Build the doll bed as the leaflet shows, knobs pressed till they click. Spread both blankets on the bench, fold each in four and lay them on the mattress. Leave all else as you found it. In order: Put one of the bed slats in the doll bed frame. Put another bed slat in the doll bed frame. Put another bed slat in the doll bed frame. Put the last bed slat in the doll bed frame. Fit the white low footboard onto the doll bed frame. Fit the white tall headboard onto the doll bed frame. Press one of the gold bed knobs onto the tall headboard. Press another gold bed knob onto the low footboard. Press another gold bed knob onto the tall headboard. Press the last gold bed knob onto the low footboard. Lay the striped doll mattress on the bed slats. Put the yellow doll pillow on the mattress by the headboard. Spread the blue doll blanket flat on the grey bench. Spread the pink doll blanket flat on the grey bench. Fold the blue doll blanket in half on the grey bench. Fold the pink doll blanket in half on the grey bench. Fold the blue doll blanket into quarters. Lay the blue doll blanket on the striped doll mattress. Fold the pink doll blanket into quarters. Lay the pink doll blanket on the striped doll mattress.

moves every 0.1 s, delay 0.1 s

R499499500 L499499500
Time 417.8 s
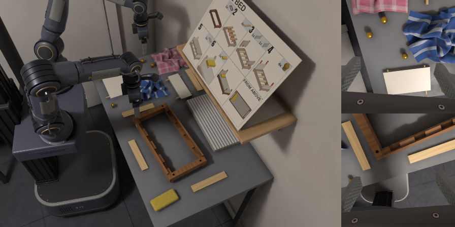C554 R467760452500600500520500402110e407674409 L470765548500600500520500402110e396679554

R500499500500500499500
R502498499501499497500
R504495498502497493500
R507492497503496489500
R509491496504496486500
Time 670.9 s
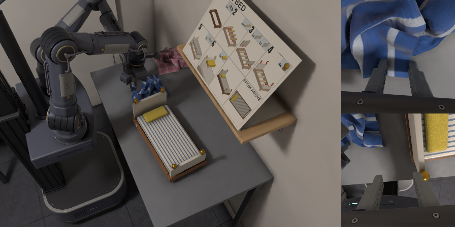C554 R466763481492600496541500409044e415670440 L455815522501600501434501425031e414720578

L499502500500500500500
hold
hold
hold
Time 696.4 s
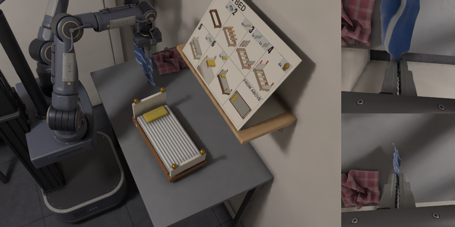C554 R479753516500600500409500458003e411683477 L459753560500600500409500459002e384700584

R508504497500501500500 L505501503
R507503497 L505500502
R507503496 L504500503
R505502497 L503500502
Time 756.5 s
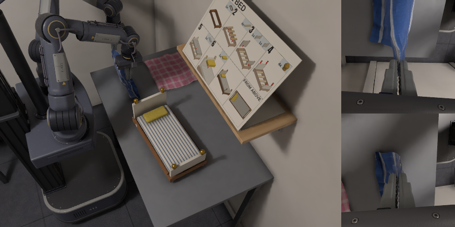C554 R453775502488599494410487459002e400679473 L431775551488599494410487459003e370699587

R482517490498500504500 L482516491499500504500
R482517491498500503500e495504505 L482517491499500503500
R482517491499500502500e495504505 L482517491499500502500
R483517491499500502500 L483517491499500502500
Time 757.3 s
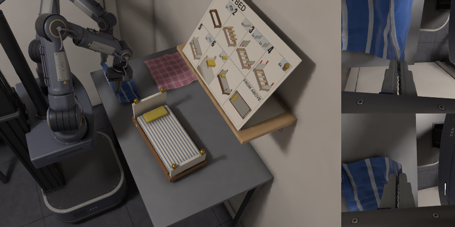C554 R439790496478597489412476460002e399682476 L417790544478597490411476460003e370703590

R492507495500500501500 L492507495
R495503497 L496503497
R498501498
hold
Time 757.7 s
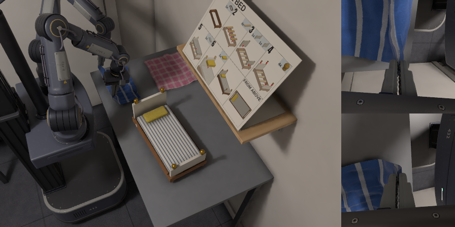C554 R436794494477597489412474460002e398682477 L414794542477597489412474460003e370705591

hold
hold
R502500500500500501500 L502500500
R505501502 L505501501500500501500
R510504503499500502500 L510504503499500502500
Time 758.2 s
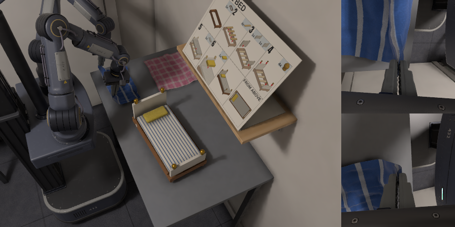C554 R437794494476596489412474460002e400682477 L415794543476597489412474460003e371706592

R514505505499500502500 L513505505499500503500
R517507506499500502500 L516507506
R517508507 L517508506
R516510506500500499500 L517509506500500499500
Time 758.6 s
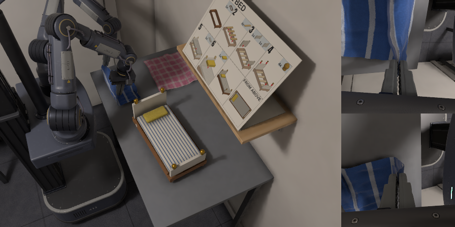C554 R443797497473596488413471460002e406686483 L421797546473596488413471461003e377710593

R516511506502500497500 L516510506501500497500
R516513506502500496500 L516512506502500496500
R517513506503500495500 L516513506503500495500
R515514506503500494500 L515513506503500494500e506509503
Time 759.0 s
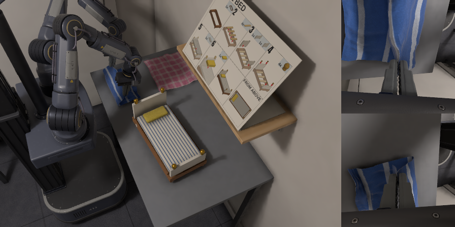C554 R450802500478597490412476460002e410690486 L428802549478597490412476460003e381714594

R513513505504500492500 L513512505503500493500e503508503
R510513504504500491500 L510512504504500491500e500505502
R509513502504500490500 L509513503504500490500e499502501
R507512502504500490500 L507512502504500490500
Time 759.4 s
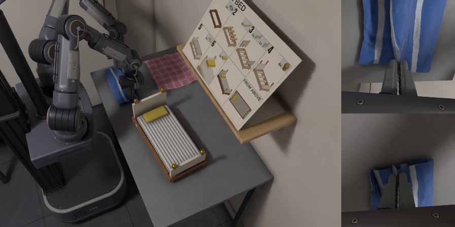C554 R454807502488599495410487459002e410692488 L432807551487599494410486459003e382716595

R506512502504500491500 L507512502504500491500
R505510502503500493500 L505510501503500493500
R504508500502500496500 L504508500502500495500
R502506500501500498500 L502506500
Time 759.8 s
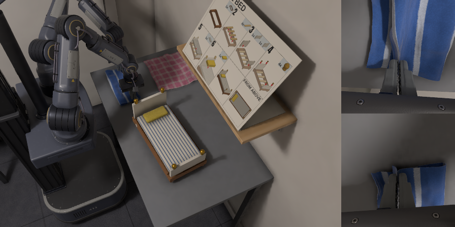C554 R457812503499600499409499459002e409693489 L435812552498600499409498459003e381716595

R501506500 L501506500501500499500
R500505500 L500505500
R500505499 L500504500
R500503499 L500503499
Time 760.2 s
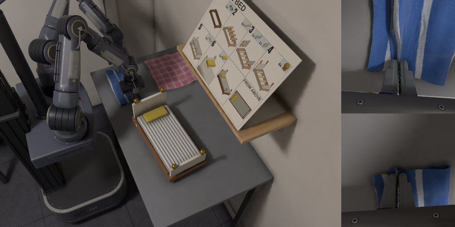C554 R457815504500600500409500459002e411694490 L435814552500600500409500459003e383717595

R500502499 L500502499
L500501499
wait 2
R500501499500500500510 L501501500500500500507
R501501499500500500512 L501501500500500500512
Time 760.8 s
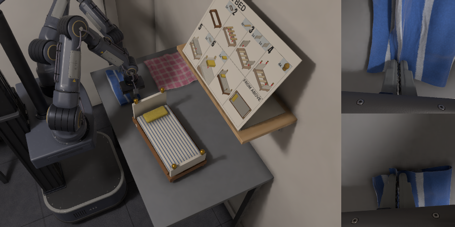C554 R457815504500600500409500459002e411694490 L435815552500600500409500459003e383718595

R502501500 L502501500
R503501500500500500517 L502501500500500500517
R503501500 L503501501
R503501500500500500506 L503501501500500500506
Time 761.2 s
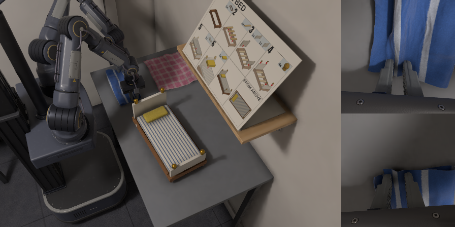C554 R458815504500600500409500459019e412695491 L436815553500600500409500459019e383718595

R503501501 L503501501
R503501501500500500505 L503501500500500500505
R504501500 L503501501
R504501500500500500506 L503501501500500500506
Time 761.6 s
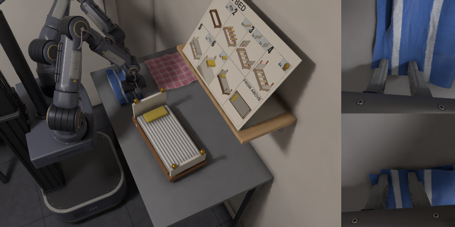C554 R460815505500600500409500459029e413695491 L438815553500600500409500459029e384718596

R503501500 L503501501
R503501500 L502501500
L501501500
hold
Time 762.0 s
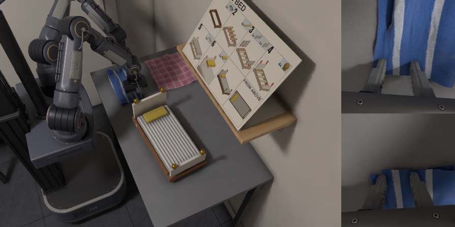C554 R461815505500600500409500458035e413696491 L439815554500600500409500459035e384719596

hold
R500499499e497501502 L500499499
R500496499 L500496499
R500492499 L500491499
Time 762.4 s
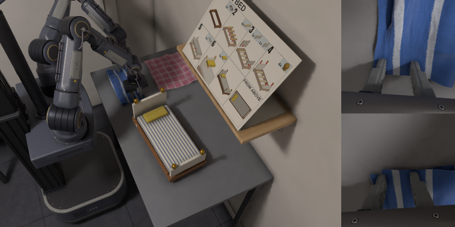C554 R461815505500600499409499459035e413696491 L439815554500600500409500459035e384719596

R500487499 L500486499e496495499
R501484500 L503484500e496495499
R505483502 L507483502e498495498
R512484505 L513484505e502496497
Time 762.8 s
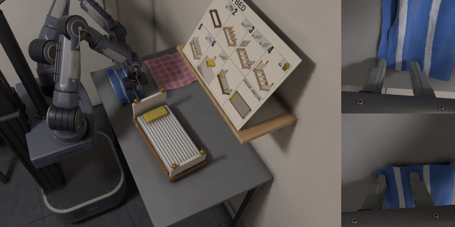C554 R462809506500600499409500459035e410693490 L440809554500600500409500459035e383716595

R519485507500500500497 L520484507500500500497e506499498
R525486509 L525486510e510503498
R527489511 L528489511e513506498
R529493511 L529494512e516509498
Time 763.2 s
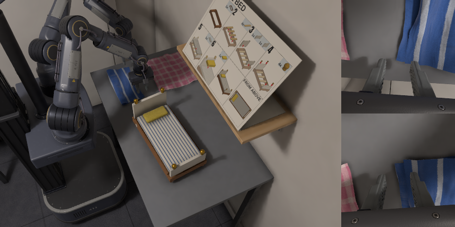C554 R471803510500600499409499459035e414695490 L450803559500600499409500459032e386716594

R530497512 L530498511e518511498
R531501512 L531501512e520514498
R529503512 L531502512e520514497
R529503512 L530502512e520514496
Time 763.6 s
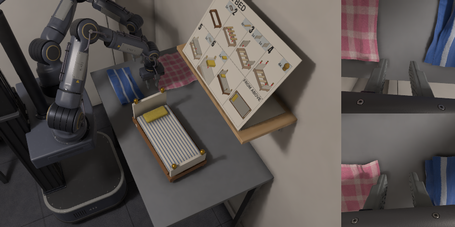C554 R482803515499600499409499459032e421699493 L461803563500600499409499459032e392720593

R528503511501500499500 L528502511e519513495
R521502508 L521502508e515511496
R513501505 L513501504
R506499502 L506500502
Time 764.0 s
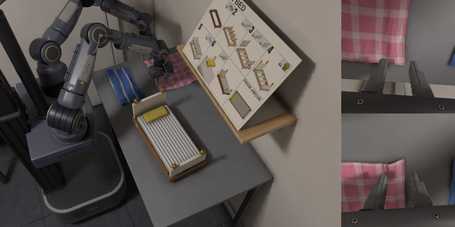C554 R492804519500600500409500459032e428706495 L472804568500600499409499459032e399725592

hold
hold
hold
R500502499 L500501499
R501505500 L501504499
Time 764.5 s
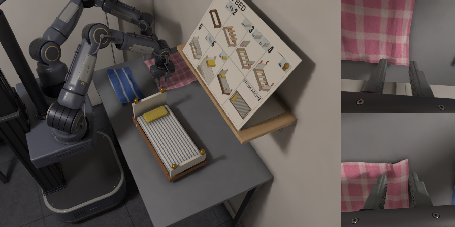C554 R494804520500600500409500459032e430707495 L473805568500600500409500459032e400726591

R502510500 L503510500
R503513500 L504513500
R503515500 L504515500
R503515500 L503514500
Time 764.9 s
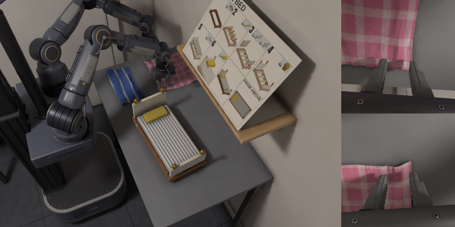C554 R495810520500600500409500459032e432710496 L474810569500600499409500459032e402729591

R502513500 L501512500
R501511499 L500510499
R500508499 L500508499
R499506499 L500506499
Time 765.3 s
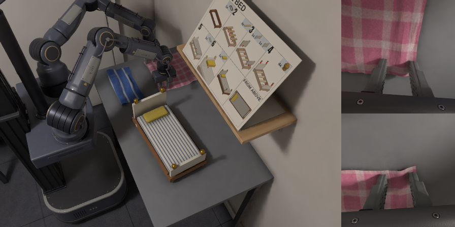C554 R495814520500600500409500458032e434712497 L475814569500600499409500459032e403731591

R499503499 L500503499
R499502499 L499502499
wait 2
R499502499500500500494 L499502499500500500494
hold
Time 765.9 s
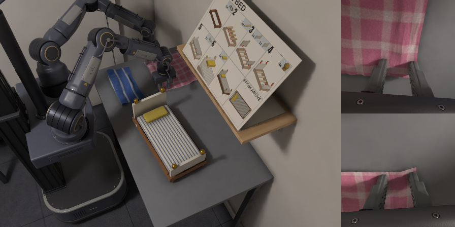C554 R495815520500600500409500458032e434713497 L475815569500600500409500459032e404732591

hold
hold
hold
hold
R500502499500500500496 L500502499500500500496
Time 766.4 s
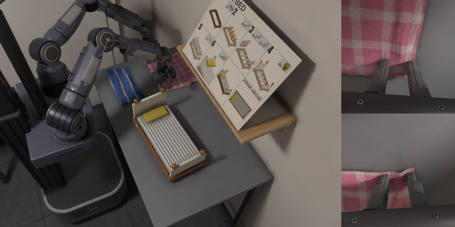C554 R495815520500600500409500458026e434713497 L475815569500600500409500459027e404732591

hold
hold
hold
R499502499500500500495 L499502499500500500494
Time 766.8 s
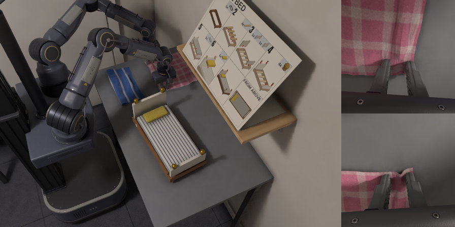C554 R495815521500600500409500458023e434713497 L475815569500600500409500459023e404732591

hold
hold
hold
R499502499500500500495 L499502500500500500496
hold
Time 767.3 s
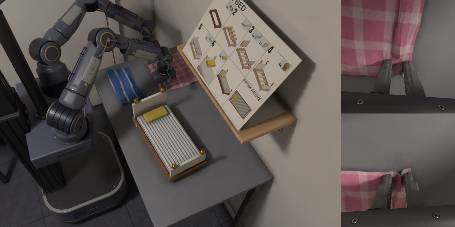C554 R495815521500600500409500458013e434713497 L475815569500600500409500459014e404731591

hold
hold
R500502499500500500496 L499502499500499500495
hold
hold
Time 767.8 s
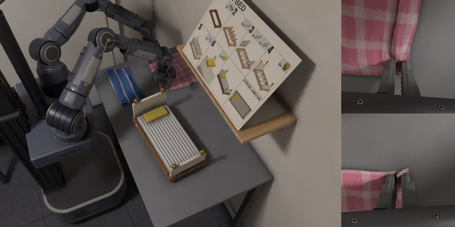C554 R496815521500600500409500458009e434713497 L475815569500600500409500458008e404731591

hold
R499502498500500500495 L499502500500500500495
R499502499500500500495
hold
hold
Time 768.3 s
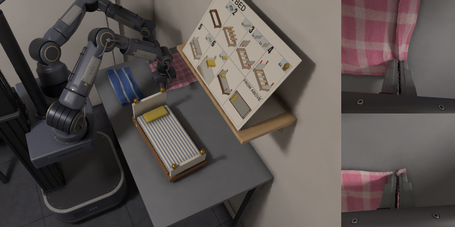C554 R495815521500600500409500458002e434713497 L475815569500600500409500459002e404731591

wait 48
R499500499 L499500499
R499497499 L498497499
R499491498 L498491499e498499501
R498485498 L497485499
R497480498 L496480498
